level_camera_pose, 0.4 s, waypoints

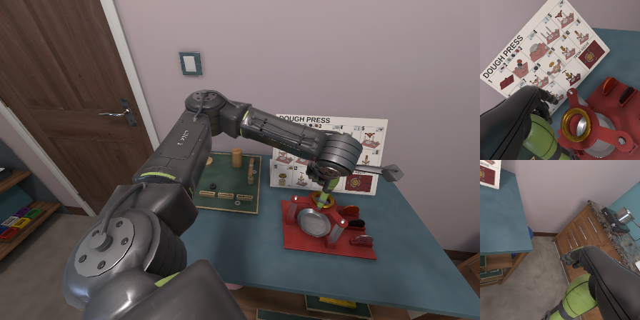R 496 323 -61, 0 100 0, 77 0 63, 96, tips 15 -12 123, 21 106 124, 4 106 125, -13 107 122, -28 104 102. L 236 399 363, 0 100 0, -38 0 -93, 65, tips 15 8 124, 15 -101 125, 6 -44 74, -10 -40 66, -21 -39 60. Base. Head 51 38. Camera 574, 0 62 79, 100 0 0
R624581235500600500577500563096t500500500i500500500m500500500r500500500l500500500 L559600341500600500462500407065t500500500i500500500m500500500r500500500l500500500 B500500500 E500500

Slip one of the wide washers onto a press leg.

L540600348500600500503500400031t501477484i501526483r500500499
